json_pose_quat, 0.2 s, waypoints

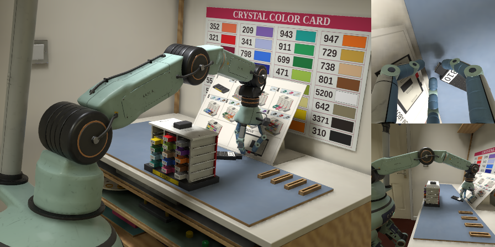R 665 109 49, 1 0 -100, -76 65 -1, 37, tips 0 -26 146, 23 13 147, -23 13 146. Base. Camera -480 -871 527, 64 72 -26, 76 -65 5
{"arm": {"position": [0.665, 0.109, 0.049], "rotation": [0.003, -0.418, 0.908, -0.003], "gripper": 0.037, "thumb": [0.000, -0.026, 0.146], "index": [0.023, 0.013, 0.147], "middle": [-0.023, 0.013, 0.146]}, "base": [0.000, 0.000, 0.000]}

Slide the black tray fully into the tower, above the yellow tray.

{"arm": {"index": [0.023, 0.014, 0.147]}}
